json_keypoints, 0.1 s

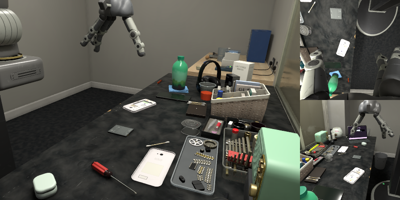R 240 -359 995, 0 0 -100, 0 100 0, 152, tips 0 -93 176, 30 124 157, 0 90 178, -30 124 157. Camera -440 -765 1089, 87 35 -34, 39 -92 4
{"arm": {"points": [239.9, -359.1, 1114.8, 239.9, -445.2, 994.8, 240.0, -272.9, 994.7], "thumb": [0.0, -92.9, 175.8], "index": [30.3, 124.5, 157.2], "middle": [0.0, 90.1, 178.2], "ring": [-30.3, 124.5, 157.2]}}

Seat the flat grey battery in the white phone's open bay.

{"arm": {"points": [239.4, -359.2, 1114.7, 237.4, -445.4, 994.7, 241.3, -273.1, 994.6], "thumb": [0.0, -87.9, 175.8], "index": [30.3, 125.0, 157.1], "middle": [0.0, 85.1, 178.2], "ring": [-30.3, 125.0, 157.1]}}
